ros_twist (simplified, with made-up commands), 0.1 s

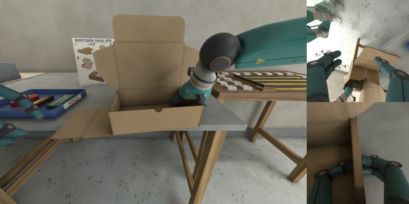R 571 -117 11, 55 6 -83, 10 -99 0, 4, tips 0 -10 128, 12 11 130, -12 12 129. L 393 273 72, 10 -46 -88, 91 40 -11, 79, tips 0 49 146, 12 -48 147, -12 -48 146. Base. Head 0 26. Camera 195 1 219, 90 0 -44, 0 -100 0

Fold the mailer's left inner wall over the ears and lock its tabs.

right_twist: {linear: {x: 0.000, y: 0.000, z: 0.000}, angular: {x: 0.00, y: 0.00, z: 0.00}}
right_gripper: {position: 0.000}
right_thumb: {thumb_x: 0.000, thumb_y: 0.000, thumb_z: 0.000}
right_index: {index_x: 0.000, index_y: 0.000, index_z: 0.000}
right_middle: {middle_x: 0.000, middle_y: 0.000, middle_z: 0.000}
left_twist: {linear: {x: 0.029, y: -0.031, z: -0.151}, angular: {x: -0.25, y: 0.70, z: 1.10}}
left_gripper: {position: 0.079}
left_thumb: {thumb_x: 0.000, thumb_y: 0.000, thumb_z: 0.000}
left_index: {index_x: 0.000, index_y: 0.000, index_z: 0.000}
left_middle: {middle_x: 0.000, middle_y: 0.000, middle_z: 0.000}
cmd_vel: {linear: {x: 0.000, y: 0.000}, angular: {z: 0.00}}
head: {pan: 0.00, tilt: 0.00}
